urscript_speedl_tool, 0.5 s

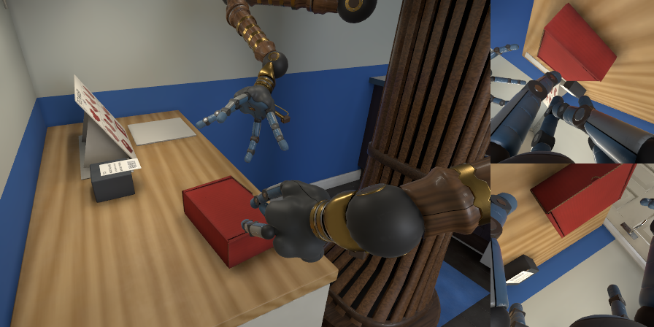R -20 340 796, -41 62 -67, -33 -78 -53, 195, tips 0 -108 179, 144 0 159, 0 109 179, -146 0 158. L 45 378 477, -41 57 71, 29 82 -49, 0, tips 0 -28 160, 32 -5 189, -1 -36 191, -32 -3 190. Base. Camera 1382, 1 46 89, 100 -1 0

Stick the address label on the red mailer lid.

speedl(in_tool([-0.058, -0.001, 0.015, -0.04, -0.11, 0.08]), a=5) # right
rq_move(17) # right
set_thumb([0.000, 0.008, 0.000]) # right
set_index([0.000, 0.000, 0.000]) # right
set_middle([-0.001, -0.016, 0.000]) # right
set_ring([0.000, 0.000, 0.000]) # right
speedl(in_tool([0.000, 0.000, 0.000, 0.00, 0.00, 0.00]), a=5) # left
rq_move(255) # left
set_thumb([0.000, 0.003, 0.002]) # left
set_index([0.000, 0.000, 0.000]) # left
set_middle([0.000, 0.000, 0.000]) # left
set_ring([0.000, 0.000, 0.000]) # left
set_base([0.000, 0.000, 0.000])
